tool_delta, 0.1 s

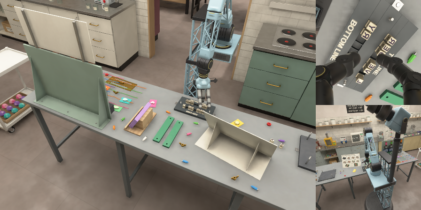R 296 1084 1289, 1 100 -9, 7 -9 -99, 27, tips 0 -26 176, 30 123 159, 0 24 178, -30 125 157. Base. Camera 1192, -1 66 75, 100 1 0

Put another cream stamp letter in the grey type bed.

R500500500500500500499t500500500i500502498m500501500r500500500 B442500500
